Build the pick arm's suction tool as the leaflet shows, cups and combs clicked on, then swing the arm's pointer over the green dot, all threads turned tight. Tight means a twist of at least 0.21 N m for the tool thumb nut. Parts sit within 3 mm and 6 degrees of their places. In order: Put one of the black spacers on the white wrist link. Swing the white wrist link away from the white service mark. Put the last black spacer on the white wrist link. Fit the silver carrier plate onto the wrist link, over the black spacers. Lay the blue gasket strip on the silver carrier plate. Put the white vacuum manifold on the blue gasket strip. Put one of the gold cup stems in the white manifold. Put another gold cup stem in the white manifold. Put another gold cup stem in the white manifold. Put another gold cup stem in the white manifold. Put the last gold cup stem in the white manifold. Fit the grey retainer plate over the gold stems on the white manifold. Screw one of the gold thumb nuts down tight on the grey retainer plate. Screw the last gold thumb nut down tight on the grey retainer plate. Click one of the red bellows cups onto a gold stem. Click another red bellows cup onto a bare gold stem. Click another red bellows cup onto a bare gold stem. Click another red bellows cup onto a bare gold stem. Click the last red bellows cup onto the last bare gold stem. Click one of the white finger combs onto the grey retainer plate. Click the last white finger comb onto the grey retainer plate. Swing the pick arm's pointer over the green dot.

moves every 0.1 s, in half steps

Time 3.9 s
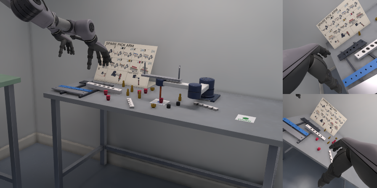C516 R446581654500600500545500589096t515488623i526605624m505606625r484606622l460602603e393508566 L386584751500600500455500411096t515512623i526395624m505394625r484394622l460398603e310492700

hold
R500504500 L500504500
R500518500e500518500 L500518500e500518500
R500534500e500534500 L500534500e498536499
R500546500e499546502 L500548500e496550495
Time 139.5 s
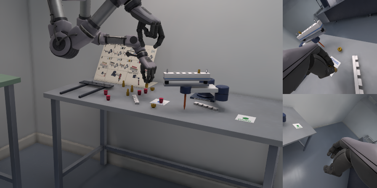C516 R510538549501600500598499479033t515523624i523571625m505571625r489540566l473537559e428544566 L512611703501600500435500576003t515463624i521446625m505443625r488458556l472460552e419548730

L569432450499510502500
L572432447500510500500
L573434446500512500500
L572436445500512500500t501494498i500502499
L573438446500510500500
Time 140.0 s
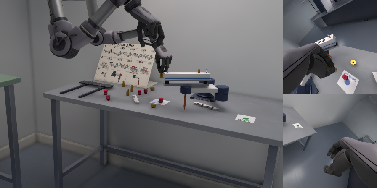C516 R510538549501600500598499479033t515523624i523571625m505571625r489540566l473537559e428545566 L533591687500600500444500583003t515463624i521447625m505443625r488457556l472460551e440551716

L572442447500510500500
L573442446500512500500
L576442445500512500500
L580444442500512500500
L577450443500510500500t500492498i500503499
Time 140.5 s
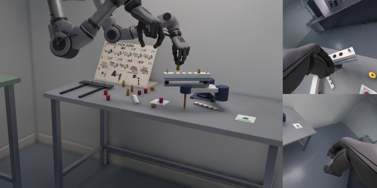C516 R510538549501600500598499479033t515523624i523571625m505571625r489540566l473537559e428545566 L554576672500600500453500588003t515464624i521447625m505443625r488457556l472460551e464545701

L578456441500512500500t500491497m500506497
L575466442500512500500t500490497i500504498
L557484457501508498500
L536502474501504498500
L516514488
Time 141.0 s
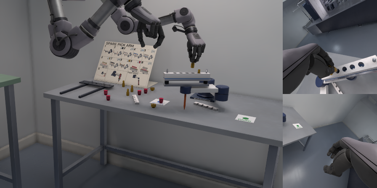C516 R510538549501600500598499479033t515523624i523571625m505571625r489540566l473537559e428545566 L569571661499600500460500592003t515463624i521447624m505443625r488457556l472460551e483532690

L507512495
L503508499
L500504500
L500504500
hold
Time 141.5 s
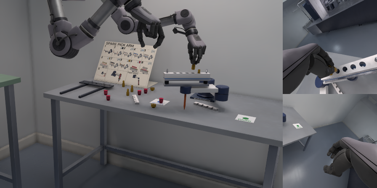C516 R510538549501600500598499479033t515523624i523571625m505571625r489540566l473537559e428544566 L570573661500600500460500592003t515463624i521447624m505443625r488457556l472460551e483532690

hold
hold
hold
L500512500
L500522500
L500520500
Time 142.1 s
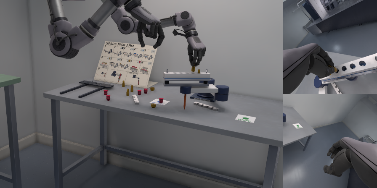C516 R510538549501600500598499479033t515523624i523571625m505571625r489540566l473537559e428544566 L570576661500600500460500592003t515463624i521447624m505443625r488457556l472460551e483532690

L500514500
L500510500
L500510500
hold
hold
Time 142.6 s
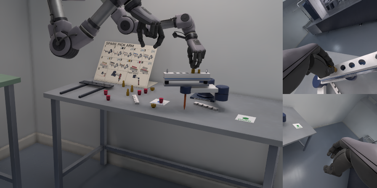C516 R510538549501600500598499479033t515523624i523571625m505571625r489540566l473537559e428544566 L570578661500600500460500592003t515463624i521447624m505443625r488457556l472460551e483532690

hold
L499508502
L499516502
L500520500
L500518500
L500514500
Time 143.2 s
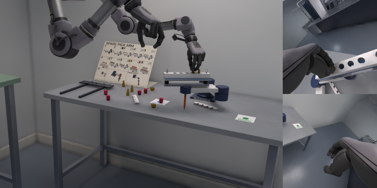C516 R510538549501600500598499479033t515523624i523571625m505571625r489540566l473537559e428544566 L570582661500600500460500592003t515463624i521447624m505443625r488457556l472460551e483532690

L500510500t501491497i500502499m500507496
hold
hold
L500500500
hold
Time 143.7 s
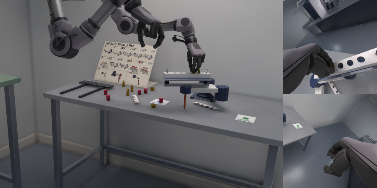C516 R510538549501600500598499479033t515523624i523571625m505571625r489540566l473537559e428544566 L570583661500600500460500592003t515463624i521447624m505443625r488457556l472460551e483532690

Lt501493498i500502500m500505498
Lt500498499i500501500m500502499
Lt500501500i500500499m500499500
Li500499500
Lm500499500
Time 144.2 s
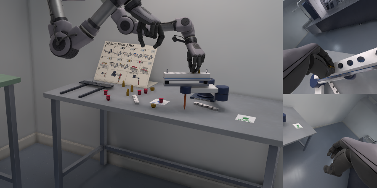C516 R510538549501600500598499479033t515523624i523571625m505571625r489540566l473537559e428544566 L570583661500600500460500592005t515465624i521446624m505442625r488457556l472460551e483532690

Lt500501500i500498500m500499500
Lt500503500i500497500m500497500
Lt500507500i501491500m500493500r500501503l500501502
Lm500495500r500501505l501502505
Lt500503500m500497500r500501505l501502506
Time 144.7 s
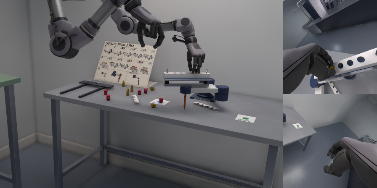C516 R510538549501600500598499479033t515523624i523571625m505571625r489540566l473537559e428544566 L570583661500600500460500592018t515470624i522438624m505436625r488458558l473461553e483532690

L500498500i500497501r500501505l500501505
L500488500r500501505l500500503
L500476500r500501504l500500502
L497474501
L493480505t500502500i500498500m500498500r500501501
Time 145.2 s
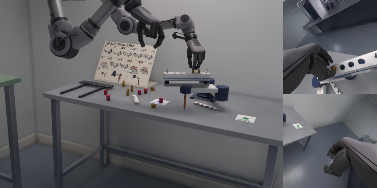C516 R510538549501600500598499479033t515523624i523571625m505571625r489540566l473537559e428544566 L570579661500600500460500592020t515471624i522435625m505436625r489459565l473462559e483532690

L483482513
L471486522m500498500
L447498539
L425510553
L414522564
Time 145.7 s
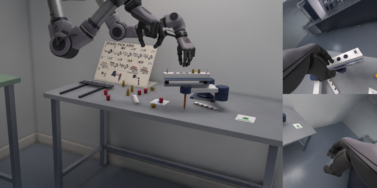C516 R510538549501600501598500479033t515523624i523571625m505571625r489540566l473537559e428544566 L556578671500600500460500592024t515473624i522433625m505433625r489460566l473462559e472541697

L415528562
L418534561499502502500
L417538563
L417540563
L419540559
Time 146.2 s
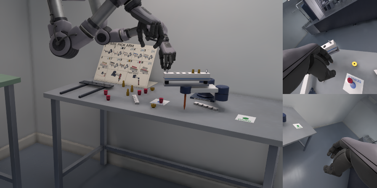C516 R510538549501600501598500479033t515523624i523571625m505571625r489540566l473537559e428544566 L533587687500600500460500592025t515473624i522433625m505433625r489460566l473462559e449549715

L417542558
L417544558
L422544559
L422546559
L421548560
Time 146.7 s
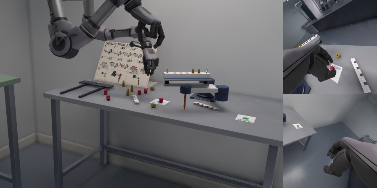C516 R510538549501600501598500479033t515523624i523571625m505571625r489540566l473537559e428544566 L510600703500600500460500592025t515473624i522433625m505433625r489460566l473462559e426546737

L420550558
L424548555
L423552557
L427554554
L431556550
